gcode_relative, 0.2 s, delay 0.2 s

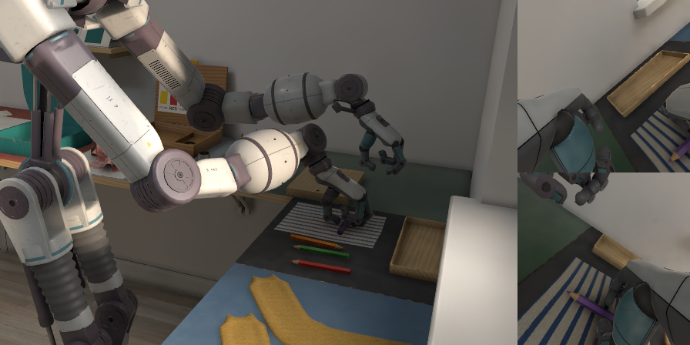R 673 186 2, 1 1 -100, 97 -22 1, 13, tips 24 34 133, 26 82 135, 9 55 90. L 759 323 116, 0 1 -100, -93 38 0, 14, tips 24 -34 133, 26 -83 135, 8 -54 93. Base. Camera 648 -1210 622, -14 93 -33, 99 16 3

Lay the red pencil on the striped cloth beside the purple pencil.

T1 G91 G1 X-2.9 Y-12.6 Z17.4 A-0.1 B0.3 C4.0 S12.2
T2 G91 G1 X0.0 Y0.0 Z0.0 A0.0 B0.0 C0.0 S14.7
